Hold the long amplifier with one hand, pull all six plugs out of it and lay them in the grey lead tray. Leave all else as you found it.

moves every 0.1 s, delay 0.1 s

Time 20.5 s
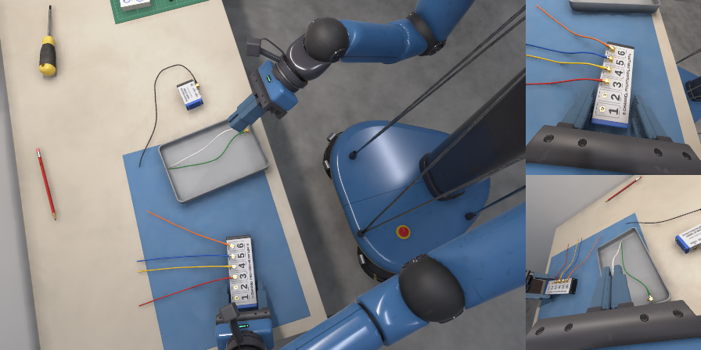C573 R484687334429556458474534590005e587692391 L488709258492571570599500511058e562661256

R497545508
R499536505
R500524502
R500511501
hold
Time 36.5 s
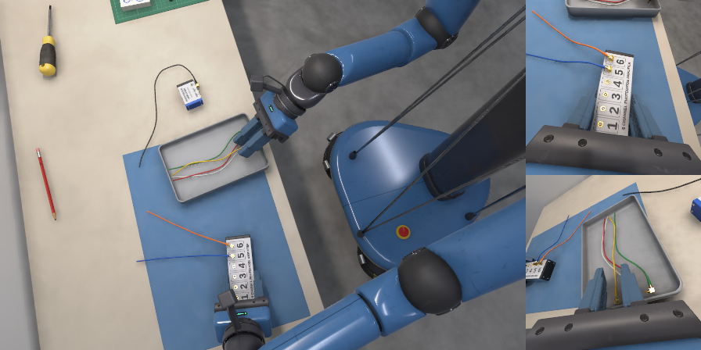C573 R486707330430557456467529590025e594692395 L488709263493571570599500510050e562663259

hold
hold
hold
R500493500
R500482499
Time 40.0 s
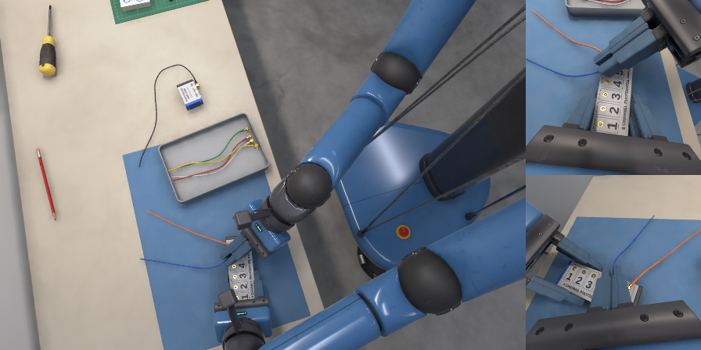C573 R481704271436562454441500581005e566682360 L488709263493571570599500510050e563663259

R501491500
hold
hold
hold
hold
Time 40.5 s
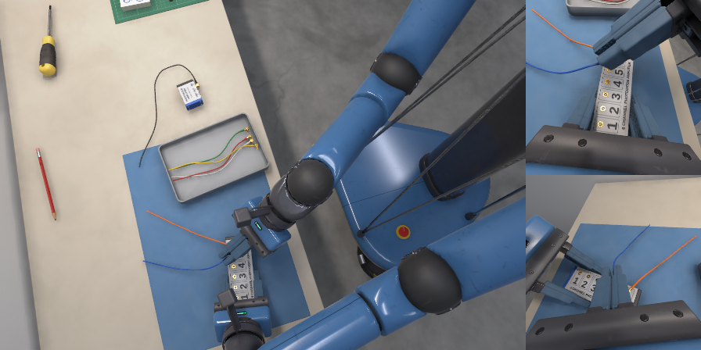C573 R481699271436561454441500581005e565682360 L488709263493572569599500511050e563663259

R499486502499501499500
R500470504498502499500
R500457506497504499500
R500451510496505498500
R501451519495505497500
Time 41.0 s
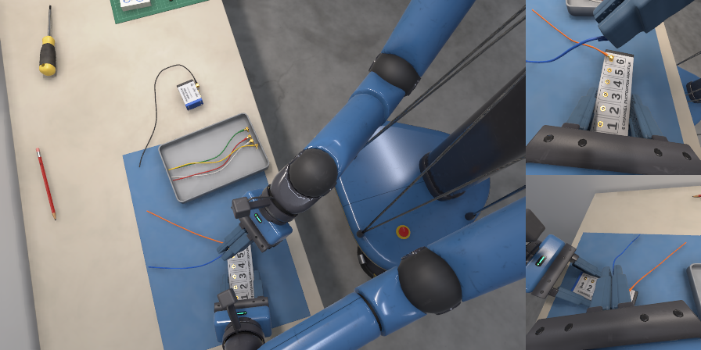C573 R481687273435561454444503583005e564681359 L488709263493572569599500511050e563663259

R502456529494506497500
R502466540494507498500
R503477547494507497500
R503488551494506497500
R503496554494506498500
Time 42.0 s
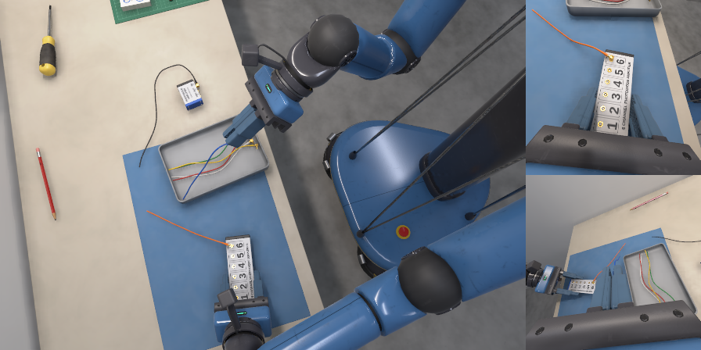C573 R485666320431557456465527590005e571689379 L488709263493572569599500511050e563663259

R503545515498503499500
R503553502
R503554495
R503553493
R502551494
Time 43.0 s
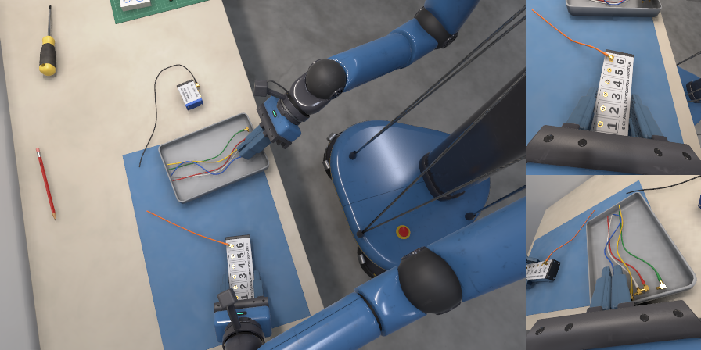C573 R487707327429556457469531590005e594692395 L488709263493572569599500511050e563663259

hold
R500500500500500500517
hold
hold
hold
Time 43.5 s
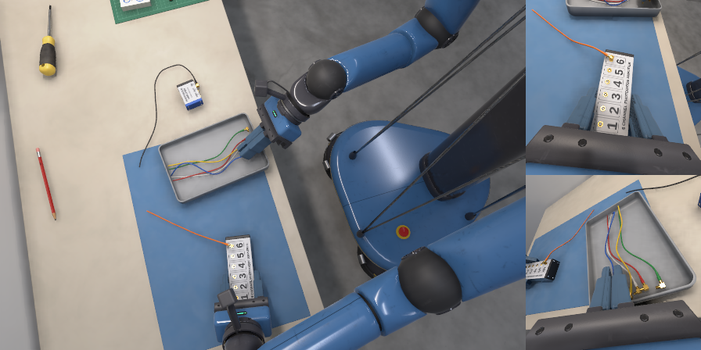C573 R487707327429556457469531590005e594692395 L488709263493572569599500511050e563663259

R499500499
hold
hold
hold
hold
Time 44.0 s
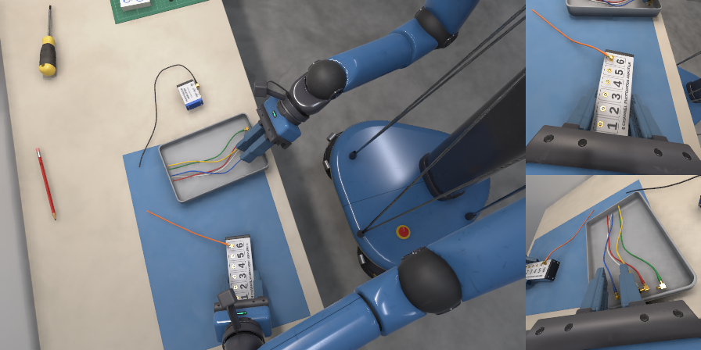C573 R487707327429556457469531590022e594692395 L488709263493572569599500511050e563663259

R500491500
R500478499
R498471489502501500500
R496470476505502500500
R494477463507503501500
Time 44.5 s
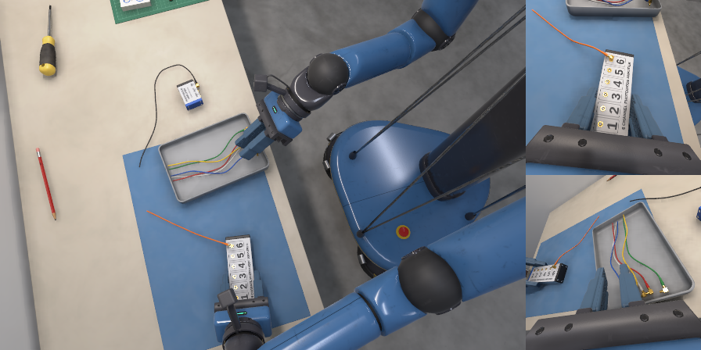C573 R487699325429556458470530590022e590692393 L488709263493572569599500511050e563663259

R492490455508504501500
R492498451508504501500
R492499450509504502500
R492499451509504502500
R493500451509504501500
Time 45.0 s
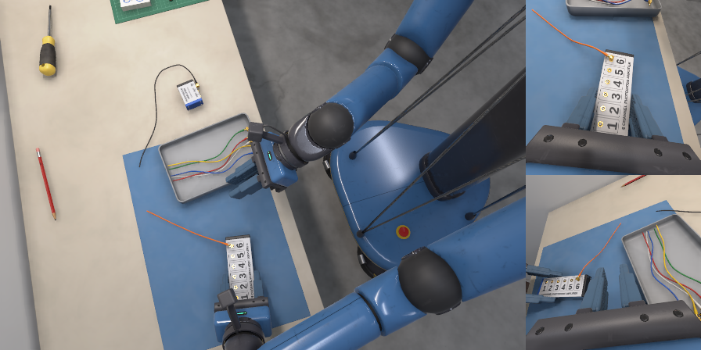C573 R483693301425560472476515596022e574689374 L488709263493572569599500511050e563663259

R493503453508504501500
R493507457507503501500
R496514470505502501500
R498522487
R500523498
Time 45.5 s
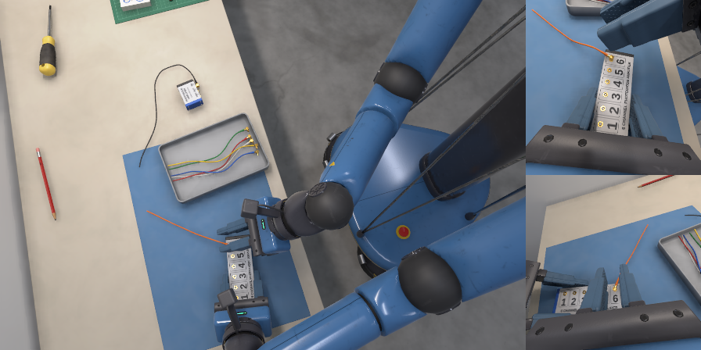C573 R479696277422561486483500598022e566678352 L488709263493572569599500511050e563663259

R499517501
R500510500
R500505500
hold
hold
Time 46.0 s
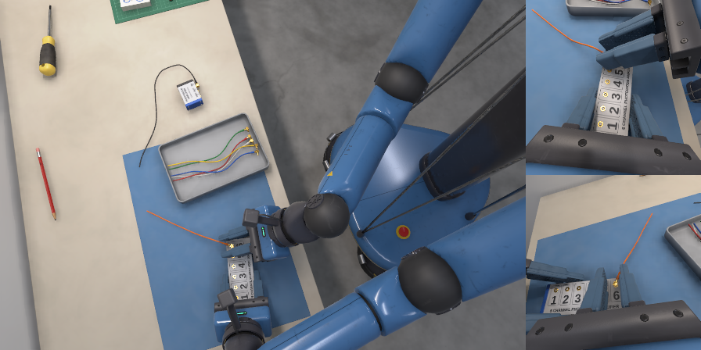C573 R479704277422561486483500598022e566679353 L488709263493572569599500511050e563663259

hold
R500500500501500500478
hold
hold
hold
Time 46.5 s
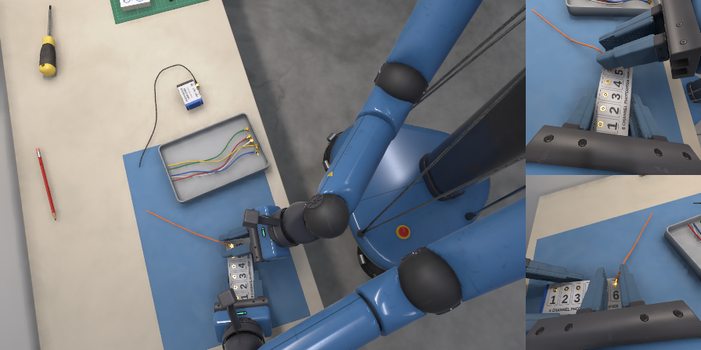C573 R479704277422561486483500598016e566679353 L488709263493572569599500511050e563663259

hold
hold
R499495500
R499485500
R499480499499500500500
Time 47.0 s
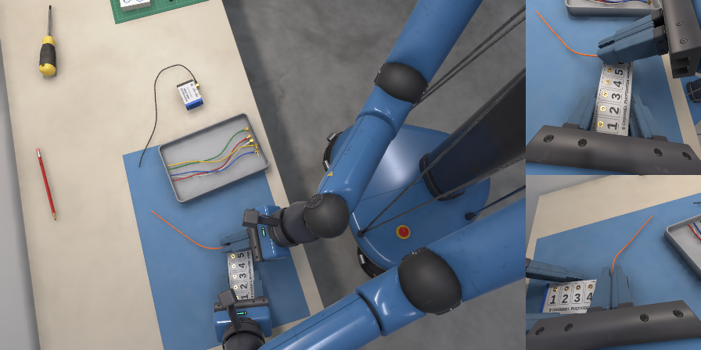C573 R479704277423562486482499598005e566679353 L488709263493571570599500510050e563663259

R500485500
hold
hold
hold
hold
R499486501499500500500
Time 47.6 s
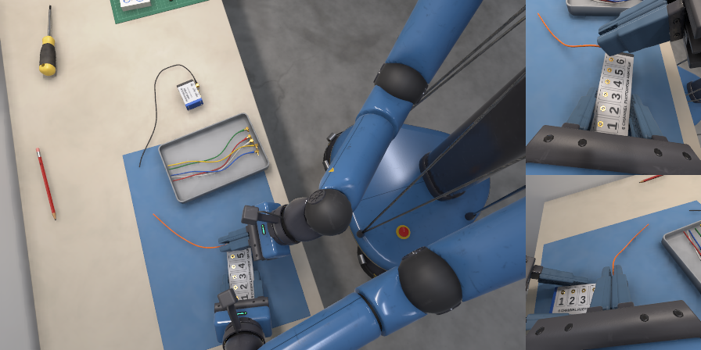C573 R479699277422561486482500598005e566679352 L488709262492572569599500511050e563663259

R500471502498499500500
R500459505496498499500
R501453509495498499500
R502453517494498499500
R502457525493498498500
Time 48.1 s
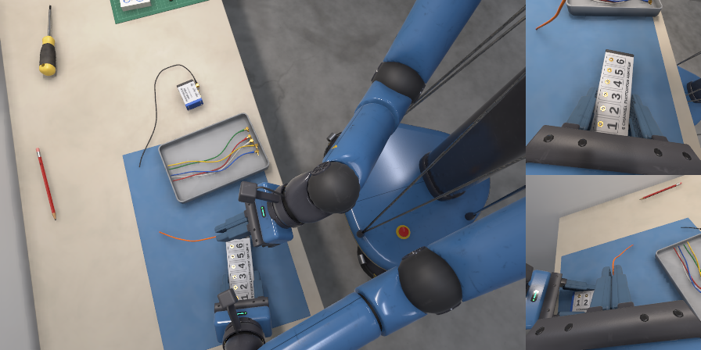C573 R480679280423561479480507598005e564678353 L488709262492572569599500511050e563663259

R503466535492498498500
R504476543492498499500
R505487548492498499500
R505495550492498498500
R504500551492498498500
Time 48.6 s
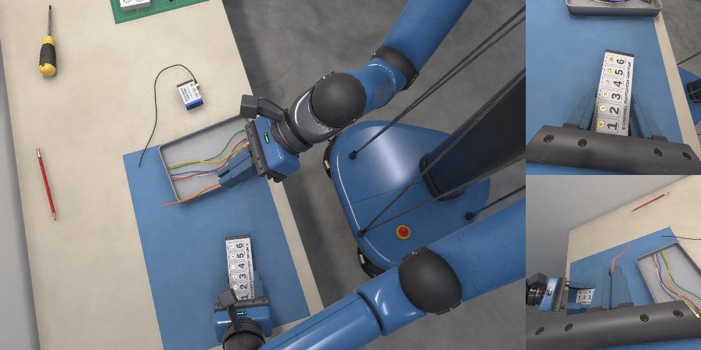C573 R483665302426559467476523594005e565683364 L488709262492572569599500511050e563663259

R505502551492498499500
R506508549493498499500
R506516543494498499500
R505531525496498499500
R504545506498499499500
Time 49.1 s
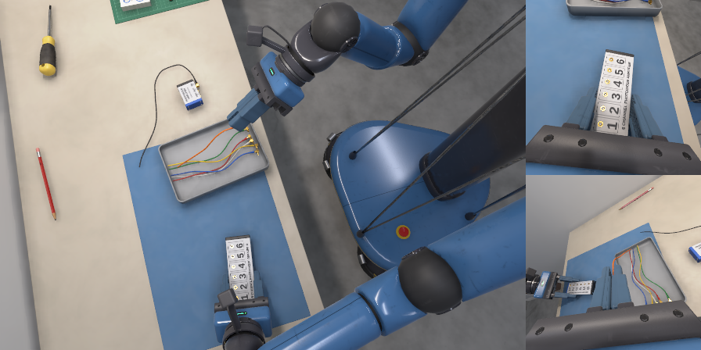C573 R486670328429555456472536589005e576690384 L488709262492572569599500511050e563663259

R504552494
R504553490
R504551491
R504548492
R503538494
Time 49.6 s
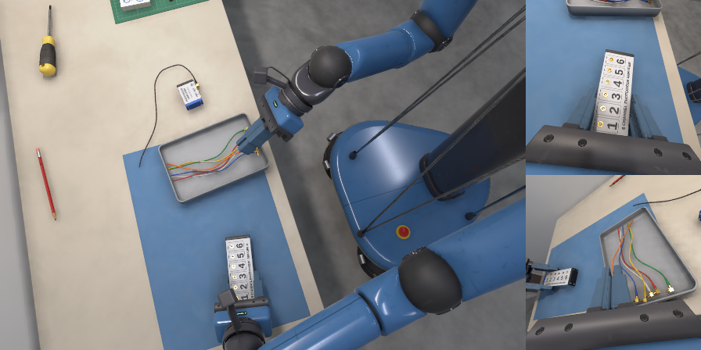C573 R488698325430555455472537589005e591692393 L488709262492572569599500511050e563663259

R502525497
R500513499500500500500
hold
hold
R500499500
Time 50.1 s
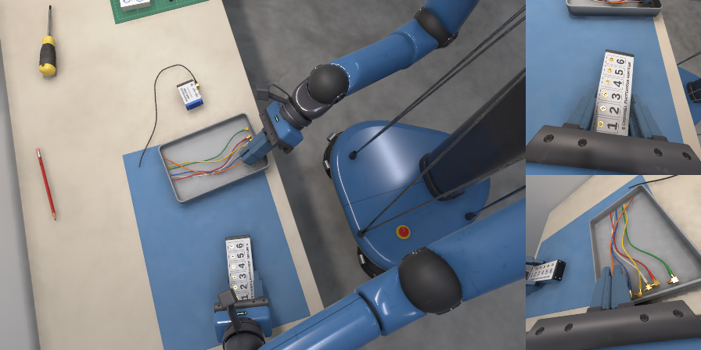C573 R489707324430555455472537588005e594692395 L488709262492572569599500511050e563663259

hold
hold
R500500500500500500510 L501504501500501500518
hold
hold
hold
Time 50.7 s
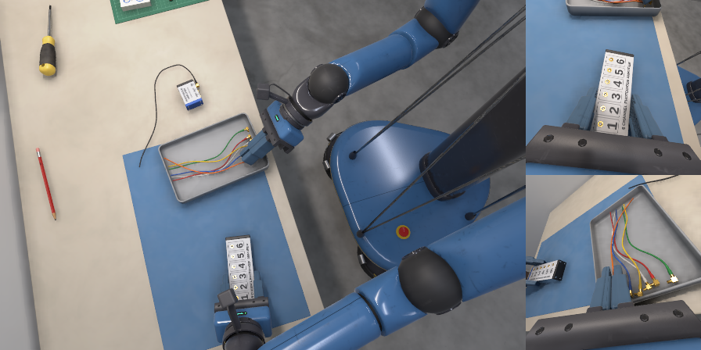C573 R489707324430555455472537588005e594692395 L488709262493572569599500511050e563663259

hold
L500500500
R500492500 L501494498500500500500
R501480501 L501482493501500500500
R508473506 L501473486501497500500
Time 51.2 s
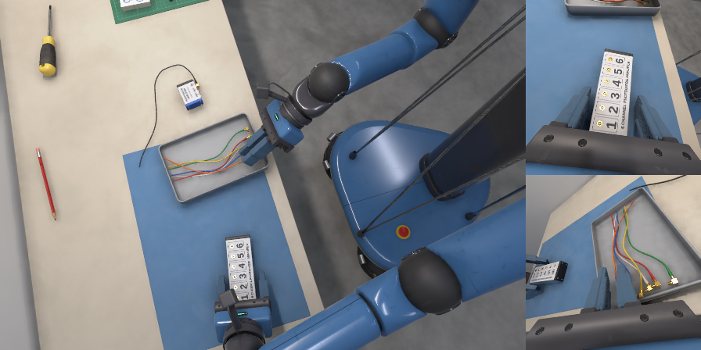C573 R489705324430555455472537588015e593692395 L488708262493572569599500510068e563663259

R521471513 L501468480501493500500
R532474520 L502470479501491500500
R538479524 L502476482501492500500
R536484523 L501485488500494500500
R528489518
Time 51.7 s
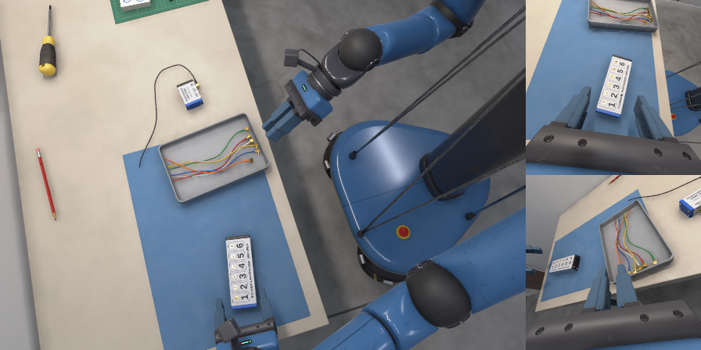C573 R503691333430555455472537588015e602691401 L489693252484571569597500523068e565663254

R517494511 L499499499
R507498505
hold
hold
L501500500
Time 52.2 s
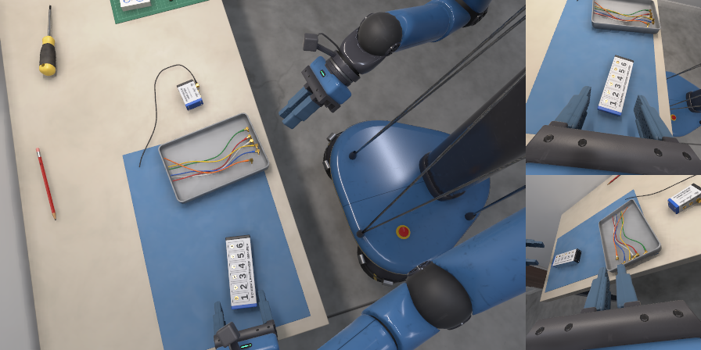C573 R510689337430555455472537588015e610689407 L488693251483571568597500524068e565663254

hold
hold
hold
hold
hold
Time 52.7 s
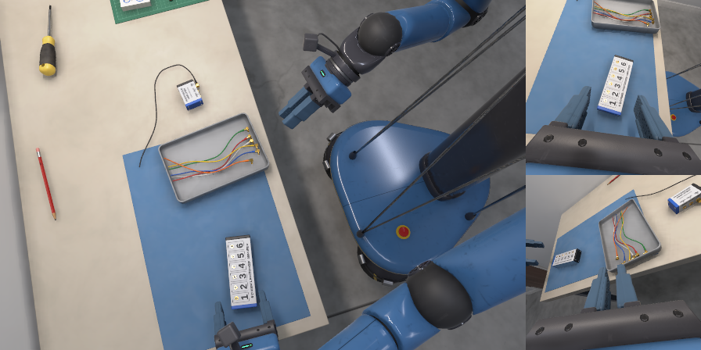C573 R510689337430555455472537588015e610689407 L488693251483571568597500524068e565663254

hold
hold
hold
hold
hold
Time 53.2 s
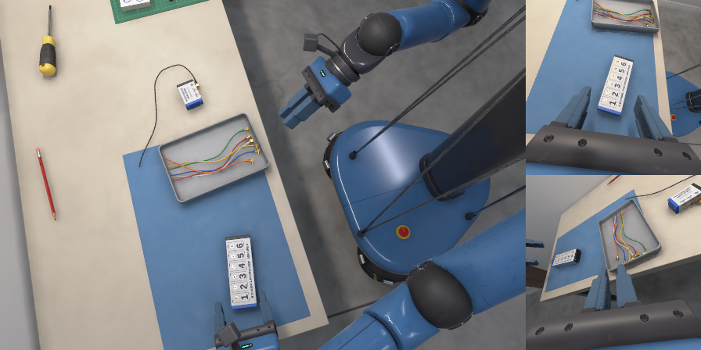C573 R510689337430555455472537588015e610689407 L488693251483571568597500524068e565663254

hold
hold
hold
hold
hold
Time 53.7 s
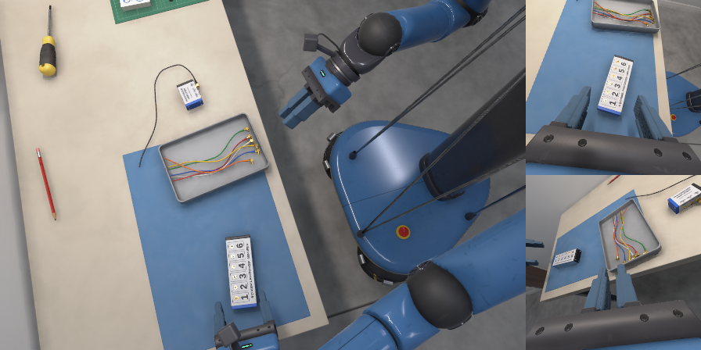C573 R510689337430555455472537588015e610689407 L488693251483571568597500524068e565663254

hold
hold
hold
hold
hold
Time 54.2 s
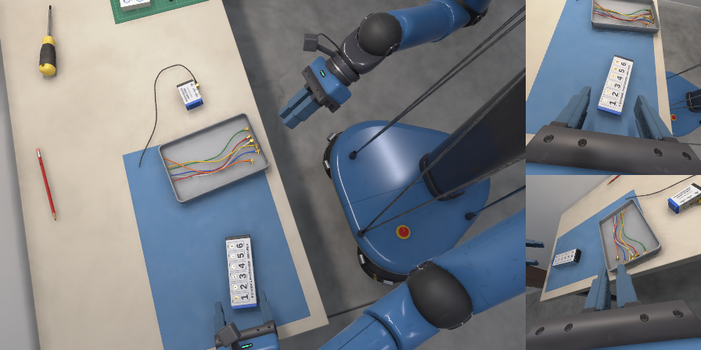C573 R510689337430555455472537588015e610689407 L488693251483571568597500524068e565663254

done
